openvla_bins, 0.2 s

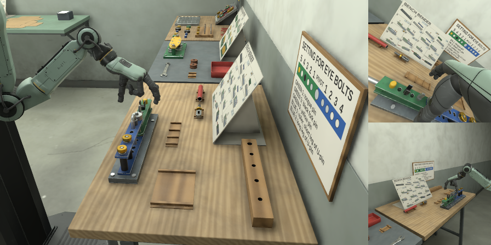R -167 -87 1096, 10 86 50, 98 2 -22, 115, tips 20 -13 147, 31 126 149, 8 126 149, -13 48 79. Base. Camera 626, -1 -86 -50

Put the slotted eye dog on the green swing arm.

133 117 125 128 128 128 228 128 137 129 128 121 129 128 121 128 128 128 128 128 128 128
